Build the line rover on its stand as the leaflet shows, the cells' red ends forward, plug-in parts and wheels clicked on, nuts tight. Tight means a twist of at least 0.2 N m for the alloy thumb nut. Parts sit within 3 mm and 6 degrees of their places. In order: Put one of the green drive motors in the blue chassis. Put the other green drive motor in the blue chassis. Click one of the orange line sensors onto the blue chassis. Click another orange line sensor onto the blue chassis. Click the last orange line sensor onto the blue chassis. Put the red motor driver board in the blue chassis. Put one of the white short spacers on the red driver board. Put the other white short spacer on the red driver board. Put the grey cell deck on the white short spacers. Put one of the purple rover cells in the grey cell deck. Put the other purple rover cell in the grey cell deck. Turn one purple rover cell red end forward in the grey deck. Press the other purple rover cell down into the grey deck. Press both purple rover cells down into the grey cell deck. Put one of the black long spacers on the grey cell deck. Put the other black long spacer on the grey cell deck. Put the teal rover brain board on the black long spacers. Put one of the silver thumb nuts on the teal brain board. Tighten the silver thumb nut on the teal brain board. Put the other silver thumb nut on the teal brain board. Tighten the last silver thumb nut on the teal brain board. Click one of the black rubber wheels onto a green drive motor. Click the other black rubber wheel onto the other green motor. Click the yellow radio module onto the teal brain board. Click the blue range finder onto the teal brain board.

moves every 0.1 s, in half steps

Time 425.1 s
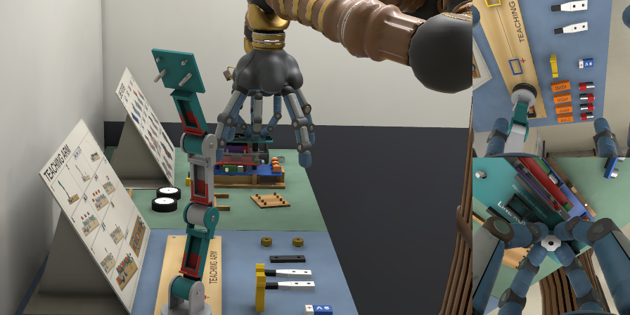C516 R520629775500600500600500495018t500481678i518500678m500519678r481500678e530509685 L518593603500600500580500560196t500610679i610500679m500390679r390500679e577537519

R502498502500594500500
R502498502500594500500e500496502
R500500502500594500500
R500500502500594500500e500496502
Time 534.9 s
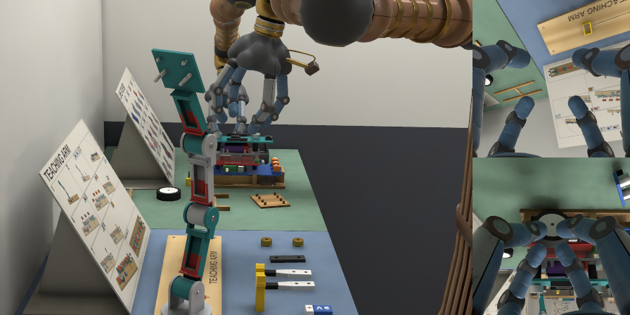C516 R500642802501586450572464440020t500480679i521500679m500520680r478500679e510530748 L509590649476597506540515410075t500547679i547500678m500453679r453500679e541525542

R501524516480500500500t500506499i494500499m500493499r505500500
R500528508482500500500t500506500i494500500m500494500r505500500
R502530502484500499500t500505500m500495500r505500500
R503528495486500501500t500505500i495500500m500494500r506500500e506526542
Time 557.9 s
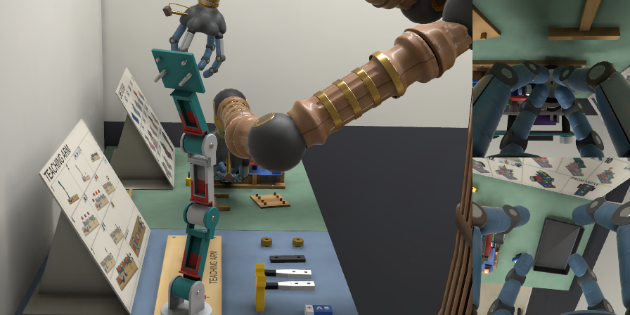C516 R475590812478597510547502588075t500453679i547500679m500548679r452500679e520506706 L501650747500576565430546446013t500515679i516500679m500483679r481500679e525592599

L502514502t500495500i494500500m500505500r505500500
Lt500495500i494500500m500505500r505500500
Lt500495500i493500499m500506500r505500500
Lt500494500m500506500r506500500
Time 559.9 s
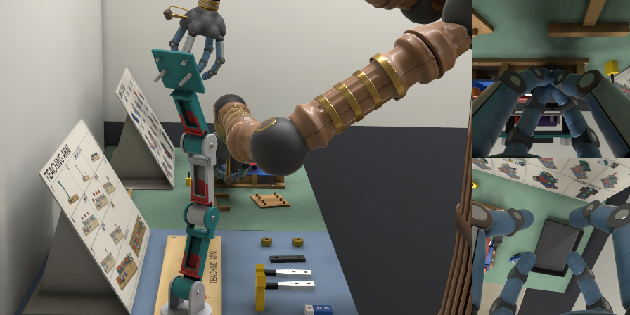C516 R475592809477597510539500592060t500460679i540500679m500540679r460500679e521507704 L501650749499574567430548447000t500510680i511500681m499490680r487500680e526593601

R508538447511458496500t500512500i487500500m500487500r513500500e512522461 L498454421493492495500i492501496
R509548433513448495500t500512500i487500500m500487500r513500500e517528452 L493442405488486492500t500498498i495500497m499504497r503499498
R509554425513440495500t500503499i495500498m500495498r505500498e521534443 L490436398482480489500t500510500i508500499m500492499r492499499
R509558425515438493500t500508497i488500495m500488495r512500495e525540440 L489436396479476488500t500520500i522500500m500479500r479499501
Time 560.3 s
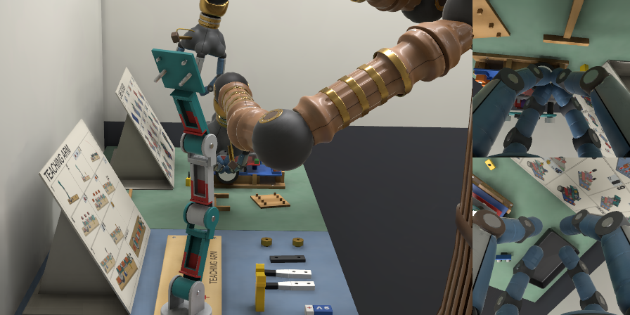C516 R476604794477597510498489599037t500471678i528500678m500528678r472500678e525513692 L499638727495581559440545434009t500515679i514500680m499487679r484499679e526586586

R510560427515438493500t500503500i497500500m500496500r504500500e525544444 L489436396477474488500t500522500i525500500m500475500r475499501
R508560429515436493500t500505498i493500498m500493498r507500498e526546448 L487434396477474488500t500518499i519500500m500480500r483500500
R508558429513436493500t500508497i489500495m500488495r511500495e530548447 L485434397478472490500t500509499i509500499m500490499e494430450
R508560429513438491500t500499500i501500500m501500500r499500500e529550453 L487438396478472492500e498430451
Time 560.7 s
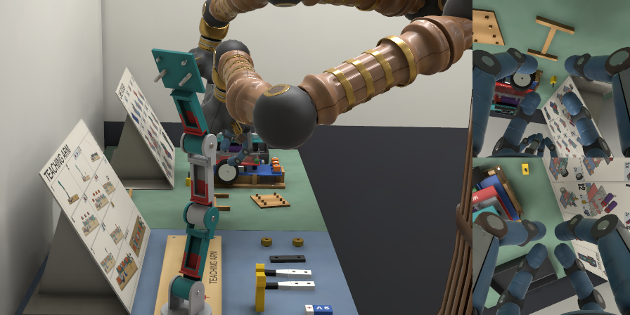C516 R477618778478597510450480584018t500480676i518500674m500517675r482500674e531522679 L495624704490589544460537416052t500536679i536500679m499465679r464499679e525573573

R509558435512438489500t500502500i497500499m500496499r503500499e527550460 L489440394480474492500r500501500e506434450
R507558445507438486500t500496503i507500504m500508504r493500504e516548476 L490444392480476494500t500499500i500501500m501500500e514442446
R503558456502438481500t500500501i501500501m500501501r499500501e502546498 L490448392483478495500i499500500e521444443
R501558475498444478500t500497502i505500503m500506503r495500503 L490454390485478497500r501500500
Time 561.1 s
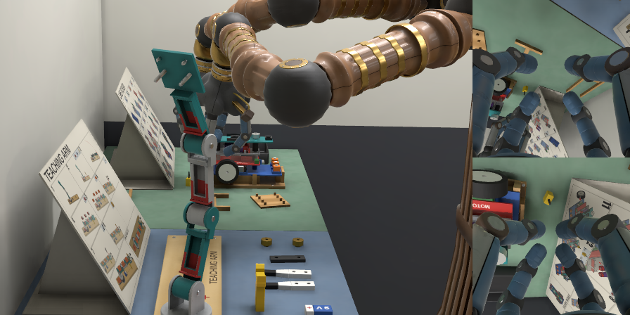C516 R478631766486599506415485551025t500477678i522500677m500521677r478500677e535532673 L491612679486594531477527407052t500535679i536500679m500464678r464500679e529560560

R500556492492452473500 L490456388485480497500m500501500
R498552502491464477500t500499501e466534546 L492458387485480497500i499500500r501500500
R497544505495480487500e475522536 L492458387485480499500
R498528502497492495500e486516519 L493458385486480501500e548458443
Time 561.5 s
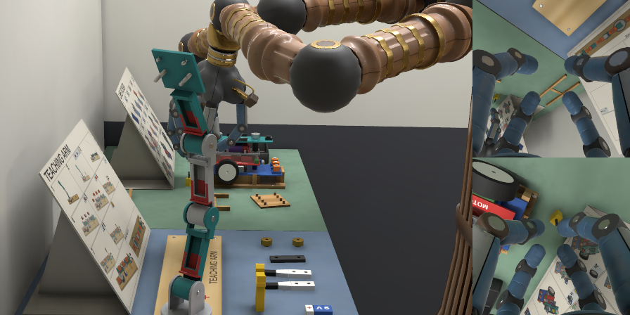C516 R478642766500600500405500530029t500475679i524500679m500524679r476500679e530539680 L488604653482597519492518402051t500535679i535500679m500465678r465500679e538550546

R502510500 L495458383488480500500e550456447
L493456383488480500500e551454451
L494460387488482500500e551462457
L492458387488482500500e553464459
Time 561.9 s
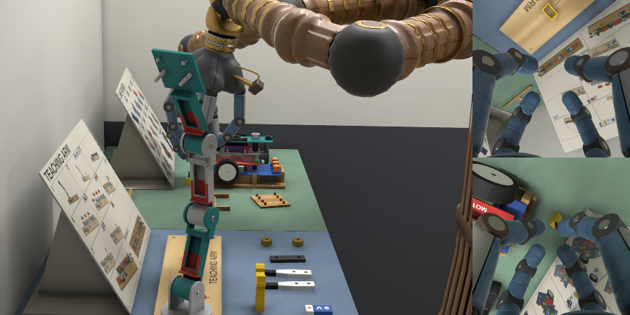C516 R478642765500600500405500530029t500475679i524500679m500524679r476500679e529540681 L486595627479597508506510401051t500535679i535500679m500465678r465500679e551541533

L492458387488480502500e554466463
L493466393488480502500e551466467
L493474405489482504500
L496490427491488504500
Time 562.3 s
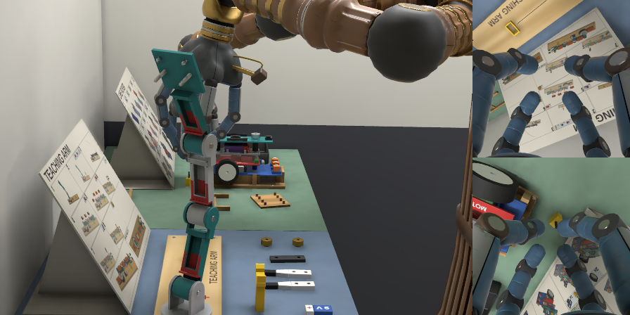C516 R478642765500600500405500530029t500475679i524500679m500524679r476500679e529540681 L483588604476597498520503402051t500535679i535500679m500465678r465500679e563534525

L498508458494492501500
L500512482
hold
hold
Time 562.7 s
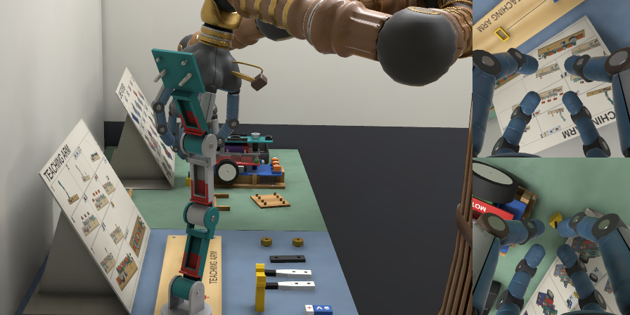C516 R477642765500600500405500530029t500475679i524500679m500524679r476500679e529540681 L483591599476597496522502403051t500535679i535500679m500465678r465500679e566535523

hold
L502498502
hold
hold
L501498506
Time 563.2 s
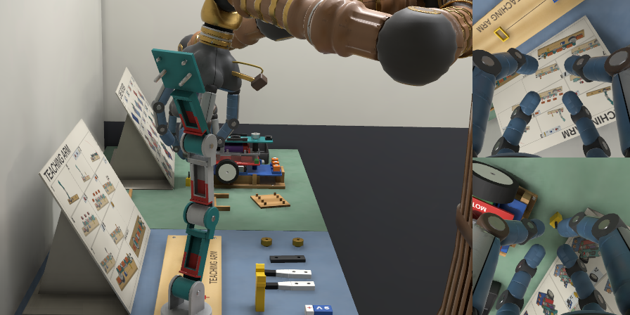C516 R478642765500600500405500530029t500475679i524500679m500524679r476500679e529540681 L483591599476597496522501403051t500535679i535500679m500465678r465500679e566535523

hold
hold
hold
R498516502
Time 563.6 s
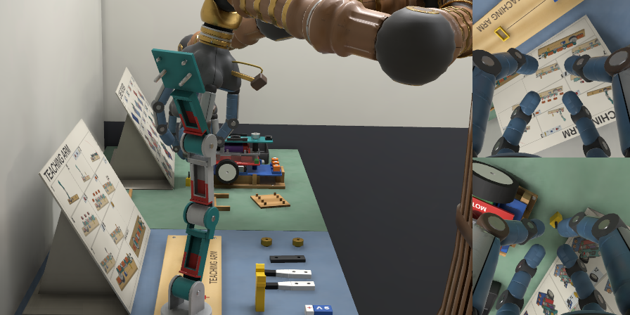C516 R477643765500600500405500530029t500475679i524500679m500524679r476500679e529540681 L482591600476597496522501403051t500535679i535500679m500465678r465500679e566535524

R497534505
R495544505
R493546504e495528513
R496542503e495526513
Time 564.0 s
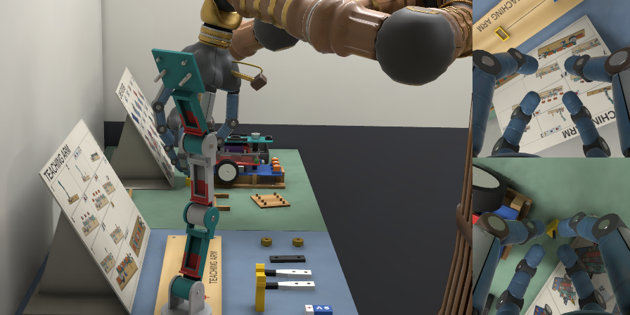C516 R476653766501600500405501530029t500475679i524500679m500524679r476500679e528546683 L482591600476597496522501403051t500535679i535500679m500465678r465500679e566535524

R496534501e498522509
R498526500e498520509
R500520502e497512507
R500510502e499510504
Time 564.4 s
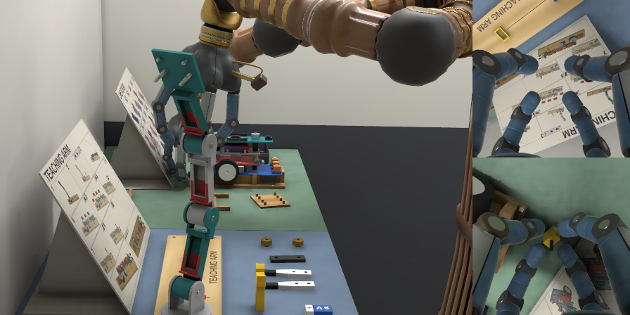C516 R475659766500600500405500530029t500475679i524500679m500524679r476500679e528550685 L483591600476597496522501403051t500535679i535500679m500465678r465500679e566535524

Re500508502
R502498502
Rt500503500i498500500m500497500r502500500
Rt500506500i495500500m500495500r505500500
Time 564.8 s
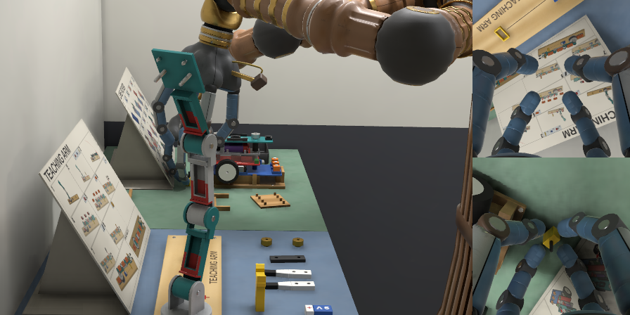C516 R475658766500600500405500530026t500477679i524500679m500523679r476500679e528550685 L482591600476597496522501403051t500535679i535500679m500465678r465500679e566535524

Rm500495500
Rt500506500i495500500m500495500r505500500
Rt500506500i495500500m500495500r505500500
Rt500506500i495500500m500494500r505500500
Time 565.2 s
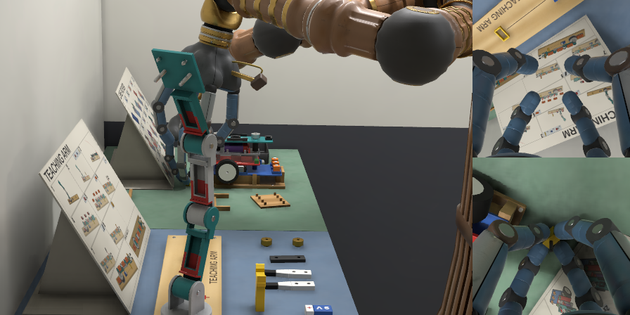C516 R475658766500600500405500530013t500485679i519500679m500517679r481500679e528550685 L482591600476597496522501403051t500535679i535500679m500465678r465500679e566535524

Rt500506500i499500500m500494500r501500500
Rt500501499m500494499
Rt500503498i496500498m500497498r504500498
Rt500510494i485500492m500488492r515500492
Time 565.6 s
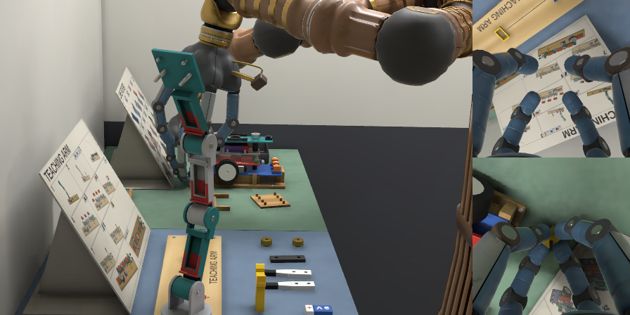C516 R475658766500600500405500530008t500486680i518500680m500514679r482500679e528550685 L482591600476597496522501403051t500535679i535500679m500465678r465500679e566535524

Rt500518490i475500486m500478486r525500486
Rt500522486i469500480m500471480r531500480
hold
Rt500520487
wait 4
R501498504
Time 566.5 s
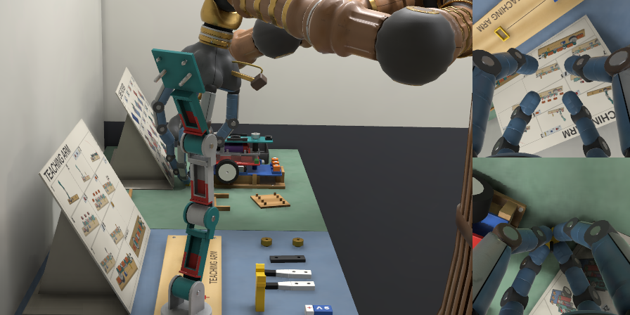C516 R475658766500600500405500530005t500488679i517500679m500513678r484500679e528550685 L482591600476597496522501403051t500535679i535500679m500465678r465500679e566535524

hold
R503500504
hold
hold
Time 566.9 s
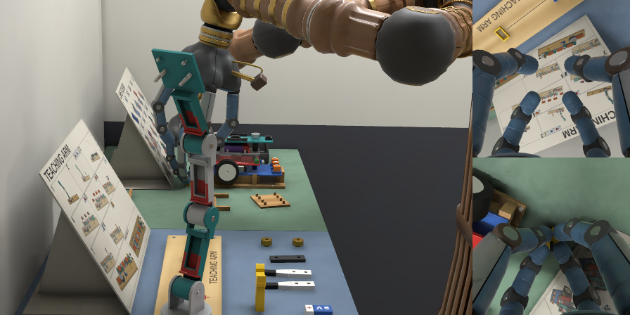C516 R475659766500600500405500530005t500488679i517500679m500513678r484500679e528550685 L482591600476597496522501403051t500535679i535500679m500465678r465500679e566535524

R504478501
R509452502e500470492
R511424502e502454487
R510404500e504450487
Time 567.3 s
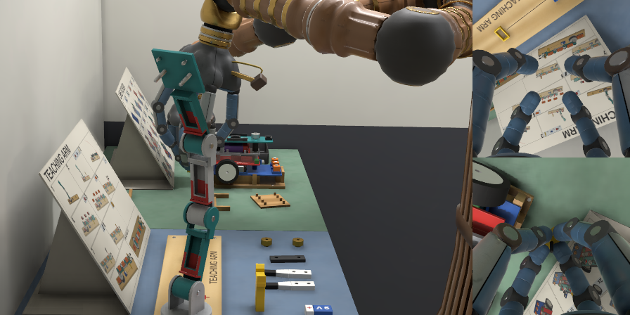C516 R476646766500600500405500530005t500488679i517500679m500513678r484500679e528544683 L482591600476597496522501403051t500535679i535500679m500465678r465500679e566535524

R506394501e504444489
R507396505500506500500e502440491
R520412510500524498500e503450493 Le496506501
R535430513498542498500e504462497
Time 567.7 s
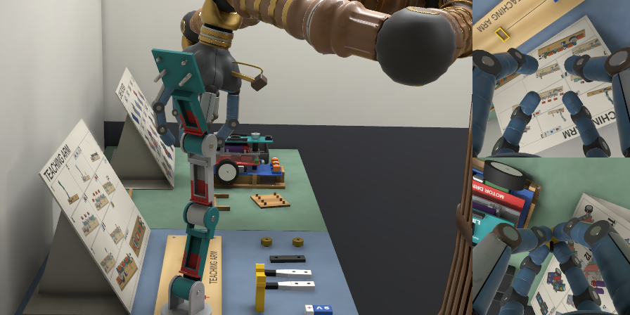C516 R480625767499600500409499541005t500488679i517500679m500513678r484500679e530531680 L482591600476597496522502403051t500535679i535500679m500465678r465500679e566535524

R546450517500554498500e507470493
R555470520500562498500e504484497
R555482521498566498500e502490498
R555494521498566498500e500494500
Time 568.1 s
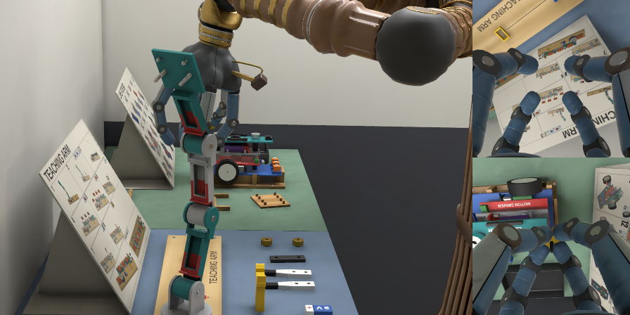C516 R491619771499600499439500579005t500488679i517500679m500513678r484500679e531526678 L483591600476597496522501403051t500535679i535500679m500465678r465500679e566535524

R555496520500566498500e502498498
R555500520500566498500r529498481
R553504520500562498500
R549508519500556498500e497502505
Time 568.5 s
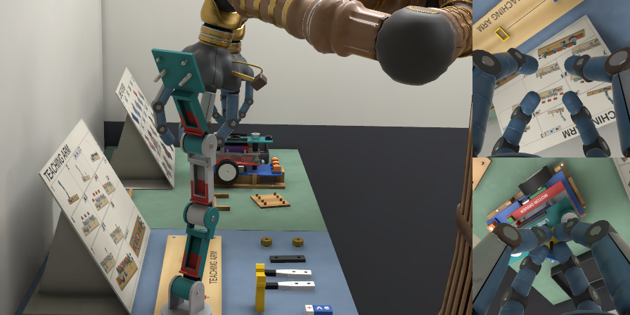C516 R503620774500600499483501599005t500488679i517500679m500513678r484500679e531526678 L482591600476597496522502403051t500535679i535500679m500465678r465500679e566535524

R535512513500542498500
R522514510500524498500
R511510506500510498500
hold
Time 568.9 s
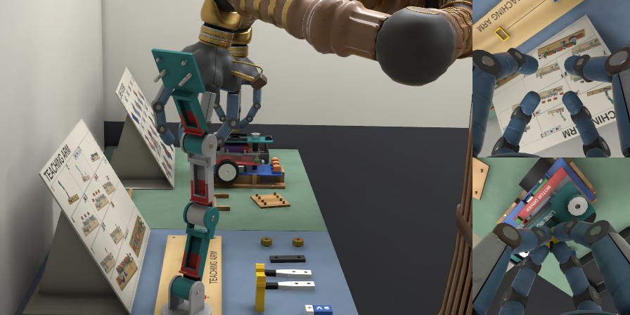C516 R506622776501600499500501600005t500488679i517500679m500513678r484500679e531526679 L482591600476597496522501403051t500535679i535500679m500465678r465500679e566535524

R502500502
hold
R502500502
R502502500502500500500
R502506498
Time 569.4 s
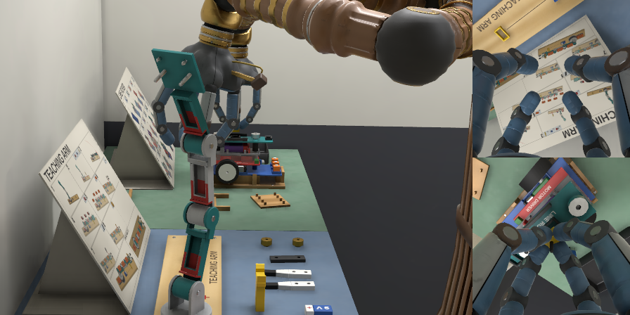C516 R506623775501600500500500600005t500488679i517500679m500513678r484500679e531527679 L482591600476597496522501403051t500535679i535500679m500465678r465500679e566535524

R502508498
R502508500
R502508502
R503508504t500519488i470498481
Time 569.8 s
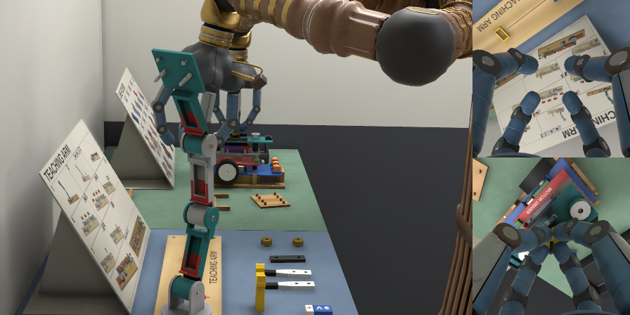C516 R506625775501600500500500600005t500488679i517500679m500513678r484500679e531528678 L482591600476597496522501403051t500535679i535500679m500465678r465500679e566535524

R503508504
R502508502
R502508502
R502508502
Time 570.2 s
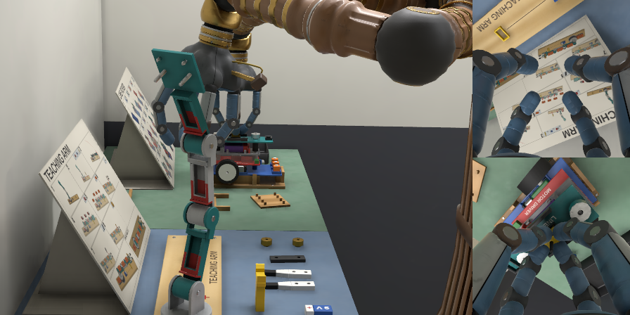C516 R506626775501600500500500600005t500488679i517500679m500513678r484500679e531529678 L482590600476597496522501403051t500535679i535500679m500465678r465500679e566535524

R502508502
hold
hold
R502506502
R502508502
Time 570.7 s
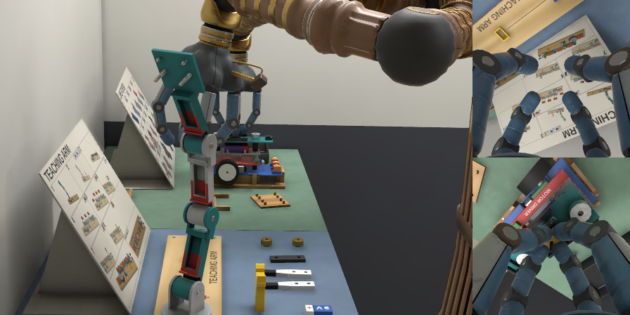C516 R506627775501600500500500600005t500488679i517500679m500513678r484500679e531530678 L483591600476597496522501403051t500535679i535500679m500465678r465500679e566535524

R502512502
R502514502
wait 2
R502504502500500500500
R502498502t500515491i477499486m500479486r523499486
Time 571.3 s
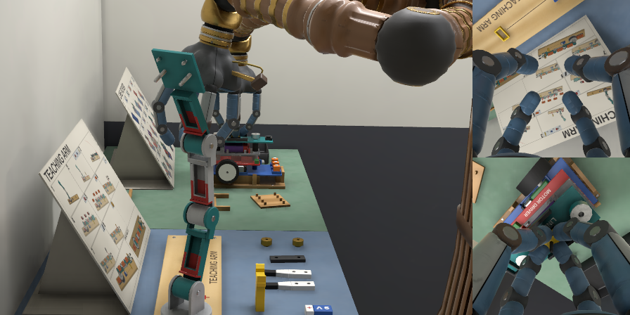C516 R506627775501600500500500600005t500488679i516500679m500513678r483500679e531531678 L483591600476597496522501403051t500535679i535500679m500465678r465500679e566536524

Rt500505497i492500496m500492496r508499496e500494500
Rt500499500i501500500m500501500r499500500
Rt500499500i501500500m500501500r499500500
Rt500499500i501500500m500501500r499500500
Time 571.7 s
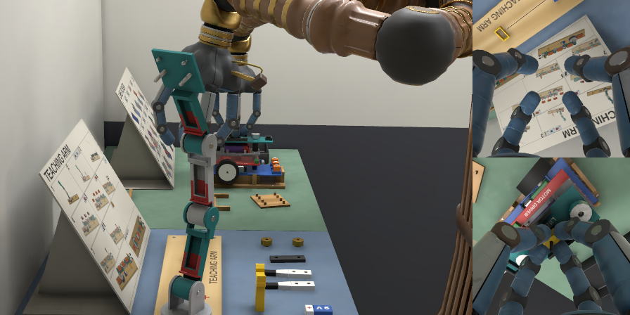C516 R506627775501600500500500600010t500486679i519500680m500515679r481500679e531530678 L482591600476597496522501403051t500535679i535500679m500465678r465500679e566535524

Rt500498499i502500499m500502499r498500499
R502500502t500493499i505500499m500505499r495500499
Rt500492499i507500499m500507499r493500499
Rt500494500i504500500m500506500r496500500
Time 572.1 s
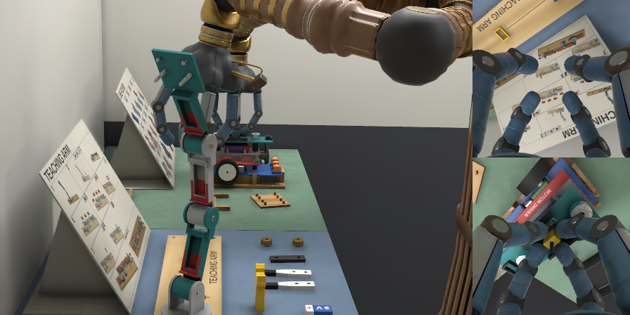C516 R506627775501600500500500600022t500479678i524500678m500520678r476500678e531530678 L482591600476597496522501403051t500535679i535500679m500465678r465500679e566535524

Ri500500501m500503501r500500501
hold
Ri498500500r502500500
hold
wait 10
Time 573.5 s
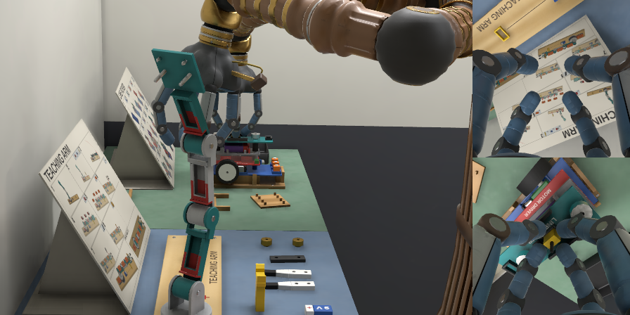C516 R506627775501600500500500600025t500477678i522500679m500522679r478500679e531530678 L482591600476597496522501403051t500535679i535500679m500465678r465500679e566535524

hold
hold
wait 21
R502496502
R502478502
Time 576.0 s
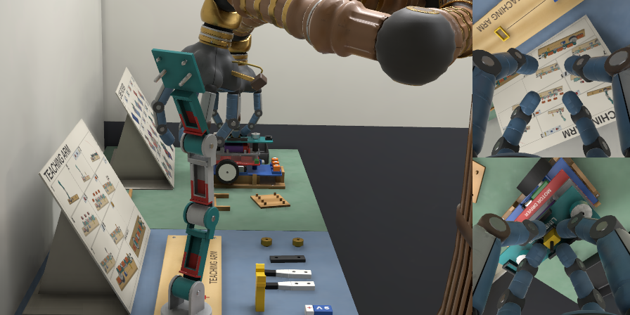C516 R506626775501600500500500600025t500477678i522500679m500522679r478500679e531529678 L482591600476597496522501403051t500535679i535500679m500465678r465500679e566535524

R503458504
R506454509500496500500
R509462514500492502500t500497500i503500500m500503500r497500500
R515478525501488504500t500491500i509500500m500509500r491500500e491486516
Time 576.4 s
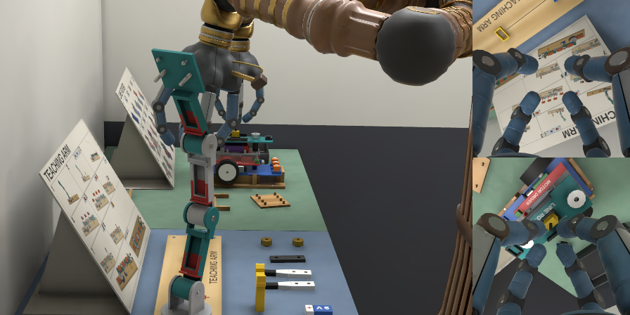C516 R508617777500600501495499600028t500476678i524500679m500523679r476500679e531525678 L483591600476597496522501403051t500535679i535500679m500465678r465500679e566535524

R519494533501484504500t500486500i514500500m500514500r486500500
R520504539500482502500t500488500i513500500m500513500r487500500
R520508541501480504500
R528514549501474506500
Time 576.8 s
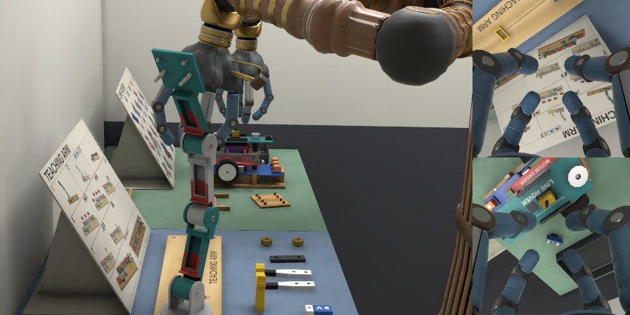C516 R512619785497600501480499598055t500462678i537500679m500537679r463500679e528525684 L482591600476597496522501403051t500535679i535500679m500465678r465500679e566535524

R537522562501468506500e467516549
R544536579504460507500
R546550589504456509500
R542564577504462509500
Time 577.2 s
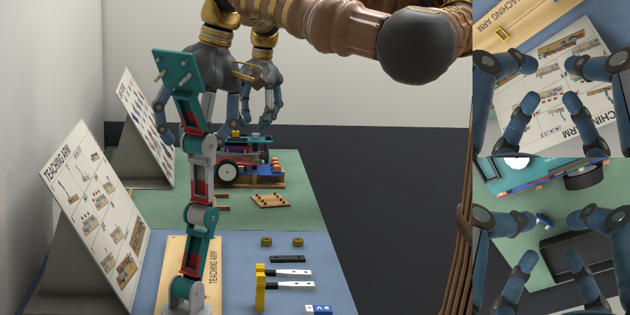C516 R521628802491600501452495588056t500462678i538500679m500538679r462500679e519532699 L482591600476597496522502403051t500535679i535500679m500465678r465500679e566535524

R532570559506472507500e479562555
R520562531505484503500e491548528
R508544511502494502500
R502522502500498502500
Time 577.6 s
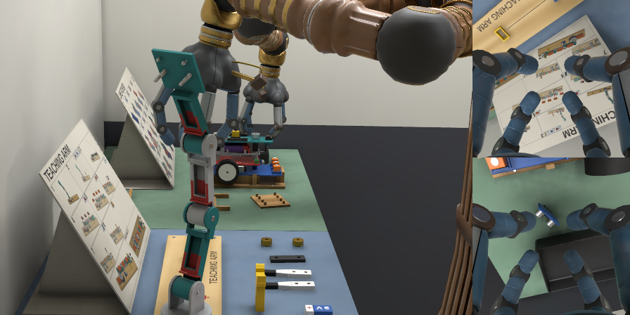C516 R524640808488599502443492582056t500462678i538500679m500538679r462500679e516543708 L482591600476597496522501403051t500535679i535500679m500465678r465500679e566535523

hold
hold
hold
R502518502
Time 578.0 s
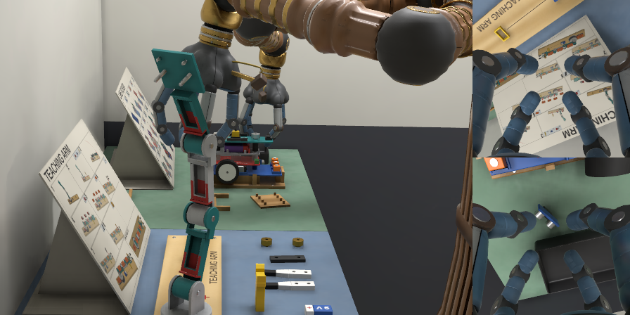C516 R524641808488599502443491582056t500462678i538500679m500538679r462500679e516544708 L482591600476597496522501403051t500535679i535500679m500465678r465500679e566535524

R502536502
R500546502
R500548502
R502542502e502524502
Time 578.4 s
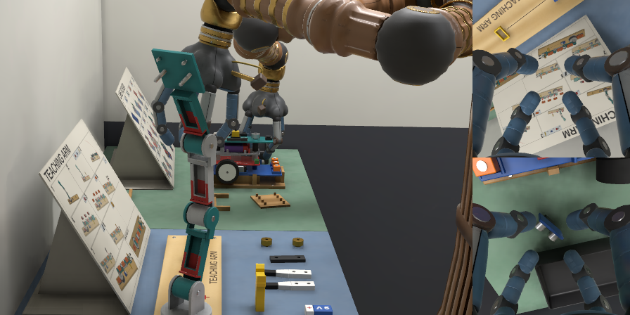C516 R524651808488599502443492582056t500462678i538500679m500538679r462500679e517550709 L482591600476597496522501403051t500535679i535500679m500465678r465500679e566535524

R502534502e501516504
R502526502e502514500
R502522502e502512500
R502512502
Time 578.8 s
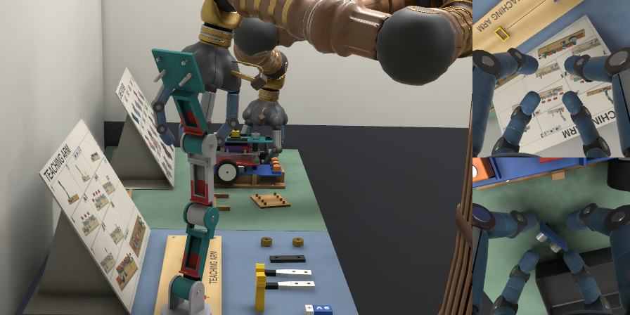C516 R524657808488599502443492582056t500462678i538500679m500538679r462500679e517554710 L482591600476597496522501403051t500535679i535500679m500465678r465500679e566535524

hold
hold
Rt500502500i497500500m500498500r502500500
Rt500504500i495500500m500495500r505500500
hold
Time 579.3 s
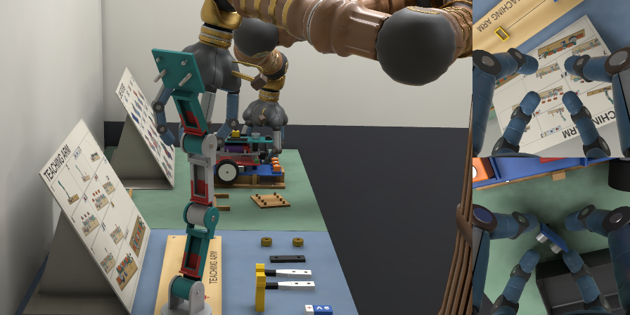C516 R524657808488599502443491582050t500465678i535500679m500535679r465500679e517554710 L482591600476597496522501403051t500535679i535500679m500465678r465500679e566535524

Rt500504500i495500500m500495500r505500500
Rt500504500i495500500m500495500r505500500
Rt500504500i495500500m500495500r505500500
Rt500504500i495500500m500495500r505500500
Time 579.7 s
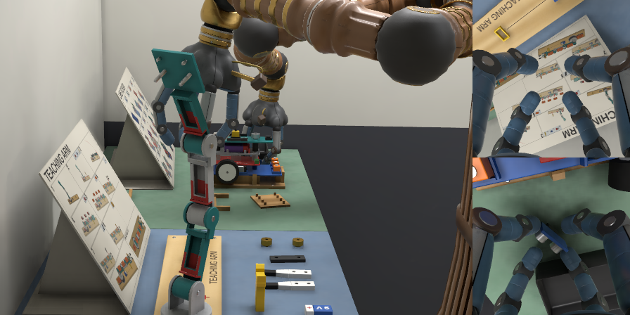C516 R524657808488599502443491582042t500469679i529500679m500531679r470500679e517554710 L482591600476597496522501403051t500535679i535500679m500465678r465500679e566535524

Rt500499500i495500500m500500499r505500500
Ri495500500m500500499r505500500
Ri495500500r505500500
Ri494500500r505500500
